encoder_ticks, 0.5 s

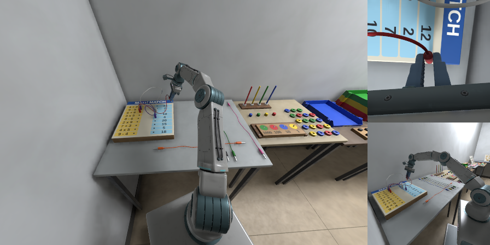R joints 31 55 39 49 -11 73 -87, 752 -105 109, 21 32 -92, 97 -18 16, 13. Torso joints 370. Base. Head -23 43. Camera 0 117 587, 67 -29 -68, -39 -92 0
2395,2668,2494,2608,1920,2877,1055,13,370,0,0,2048,1783,2537

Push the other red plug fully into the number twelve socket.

2388,2749,2560,2558,2061,2875,1151,0,370,0,0,2048,1784,2537
